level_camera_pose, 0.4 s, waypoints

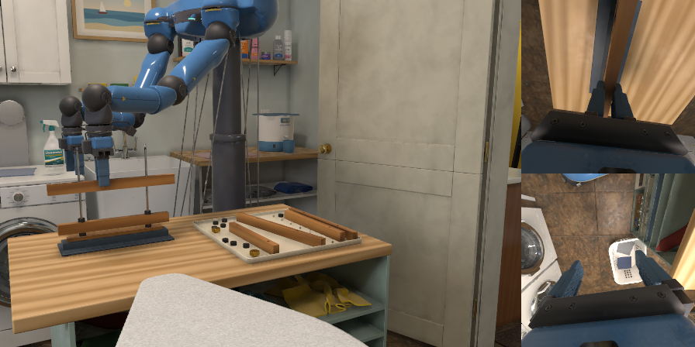R -663 254 1671, 0 100 0, 62 0 -79, 94. L -428 224 1268, 1 100 1, 48 0 -88, 17. Base. Camera 1245, 0 16 99, 100 0 0
R334563668500600500562500421094 L393556567501600501548500412017 B500500500

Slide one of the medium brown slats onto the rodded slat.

L393564567501600501548500412000
